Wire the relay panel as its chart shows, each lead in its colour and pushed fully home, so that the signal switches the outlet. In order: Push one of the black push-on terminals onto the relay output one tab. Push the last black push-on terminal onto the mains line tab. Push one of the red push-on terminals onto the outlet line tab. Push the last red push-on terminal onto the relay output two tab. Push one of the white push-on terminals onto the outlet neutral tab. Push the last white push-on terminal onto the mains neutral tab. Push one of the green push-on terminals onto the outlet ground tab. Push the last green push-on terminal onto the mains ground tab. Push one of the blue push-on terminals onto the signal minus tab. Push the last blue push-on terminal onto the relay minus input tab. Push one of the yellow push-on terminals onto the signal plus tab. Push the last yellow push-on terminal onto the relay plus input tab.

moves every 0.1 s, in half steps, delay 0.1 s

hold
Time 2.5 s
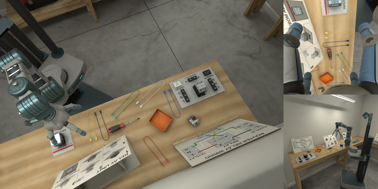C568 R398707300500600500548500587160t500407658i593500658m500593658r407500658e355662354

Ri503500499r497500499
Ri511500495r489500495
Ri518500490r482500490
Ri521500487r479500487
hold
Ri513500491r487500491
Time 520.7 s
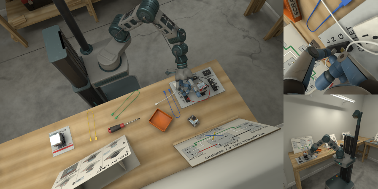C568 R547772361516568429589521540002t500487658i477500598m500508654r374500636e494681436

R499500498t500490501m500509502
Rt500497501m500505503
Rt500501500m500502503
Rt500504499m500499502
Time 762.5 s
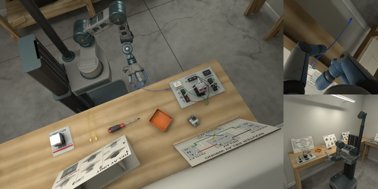C568 R477796386531552420593500536022t500474658i477500598m500514647r374500636e452699454

Rm500502502
Rm500502502
Rm500502502
Rm500502502
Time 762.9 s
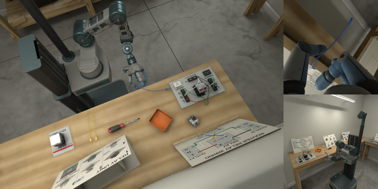C568 R477796386531552420593500536023t500474658i477500598m500516649r374500636e452699454

Rm500502502
Rm500502502
Rm500502502
Rm500502502
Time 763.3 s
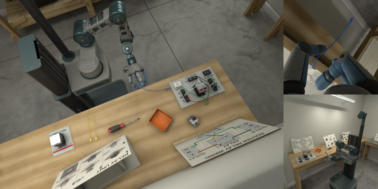C568 R477796386531552420593500536026t500474658i477500598m500518651r374500636e452699454

Rm500502502
Rm500502502
Rm500502502
Rm500502502
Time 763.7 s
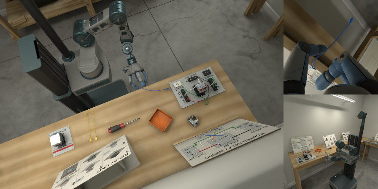C568 R477796386531552420593500536028t500474658i477500598m500521654r374500636e452699454

Rm500502502
Rm500502502
Rm500503502
hold
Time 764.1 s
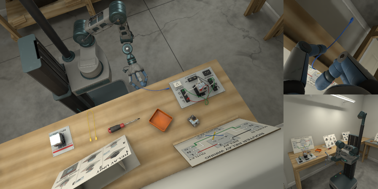C568 R477796386531552420593500536031t500474658i477500598m500524656r374500636e452699454

R499500506500502500500m500502501
R497500512500506500500
R497500525500510500500
R496500537500514500500
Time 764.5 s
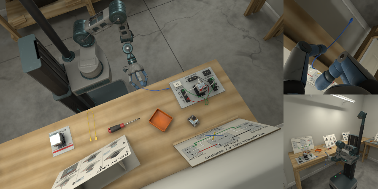C568 R477796387529552420594500534033t500474658i477500598m500526657r374500636e452699455

R495500542500516500500
R495500542500516500500
R496500531500514500500
R499500521500510500500
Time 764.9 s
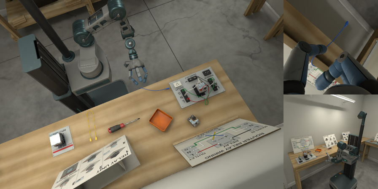C568 R475796395521551417597500524033t500474658i477500598m500526657r374500636e450700463

hold
R500500503
hold
hold
hold
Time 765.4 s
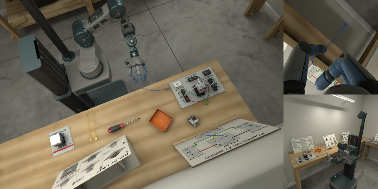C568 R475796398517551416598500520033t500474658i477500598m500526657r374500636e449700465

Rr506500505
hold
Rr506500505
Rr506500505
Rr506500505
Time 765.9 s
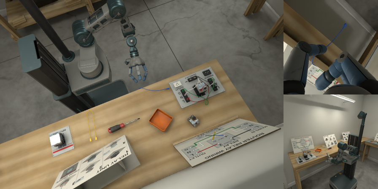C568 R475796398517551416598500520033t500474658i477500598m500526657r380500640e449700465

Rr506500505
Rr507500505
Rr507500505
Rr507500504
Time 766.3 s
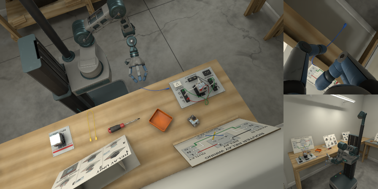C568 R475796398517551416598500520033t500474658i477500598m500526657r387500646e449700465

Rr507500504
Rr507500504
Rr507500504
Rr507500504
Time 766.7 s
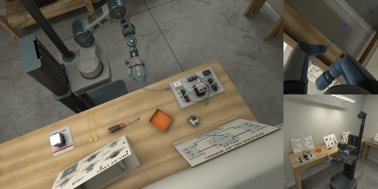C568 R475796398517551416598500520033t500474658i477500598m500526657r395500651e449700465

R501504502500502500500r507500504
R503508500501506502500r507500503
R505514503501510502500r507500503
R507522505502516499500r507500503
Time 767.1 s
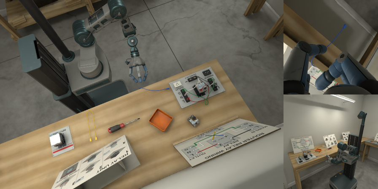C568 R475797398515552416599500517033t500474658i477500598m500526657r403500655e450700465

R508528507502520499500r507500503
R511530507500522500500r508500503
R511532507500524500500r508500503
R511534507500524500500r508500503
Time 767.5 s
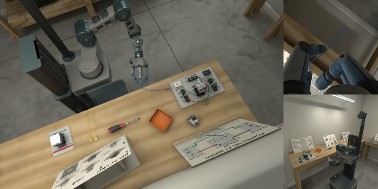C568 R477803400502552415600499502033t500474658i477500598m500526657r411500658e455706466

R511532504499522498500r508500502
R511528501499520498500r508500502
R512526496500516500500r508500502
R513524490500512500500r508500502
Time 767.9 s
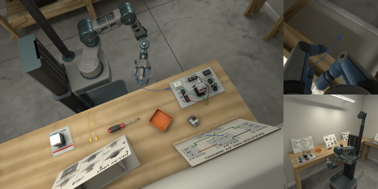C568 R478809400489551415599499487033t500474658i477500598m500526657r420500661e462715466

R513522487500510500500r508500502
R513518484500510500500r508500501e516526485
R512518483500510500500r508500501
R513520484502508499500r508500501
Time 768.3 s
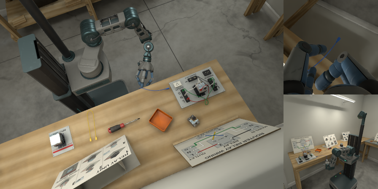C568 R481813398482551416598499479033t500474658i477500598m500526657r429500663e468721464

R513520484502508499500r508500501
R515518483500508500500r508500501
R515518483499510498500r508500501
R515520483499510498500r508500500
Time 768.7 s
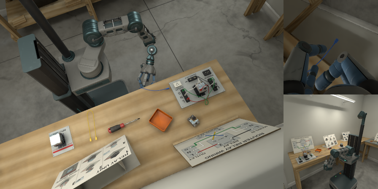C568 R484818394477551417596499472033t500474658i477500598m500526657r438500664e472726460

R512520486500508500500r508500500
R512518486500506500500r508500500
R511514488500506500500r508500500
R508510491500506500500r508500500
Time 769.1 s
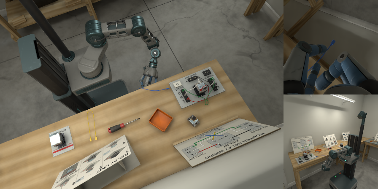C568 R486821391472551419594498466033t500474658i477500598m500526657r447500664e477731457

Rr508500499
R502502499r508500499
Rr508500499
Rr508500499
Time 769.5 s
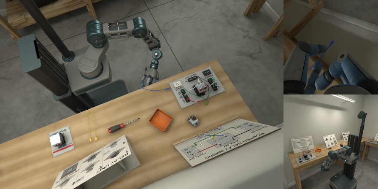C568 R487822390470551419593498464033t500474658i477500598m500526657r456500664e478733456

Rr508500499
R499500498r508500499
Rr508500498
R498502497500498500500r508500498
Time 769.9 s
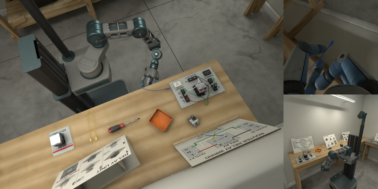C568 R487823390470551419593498464033t500474658i477500598m500526657r465500663e478733455

R496504495497498500500r507500498
R495504494497496500500r507500498
R497506492498496501500r507500498
R494506492498496501500r507500498
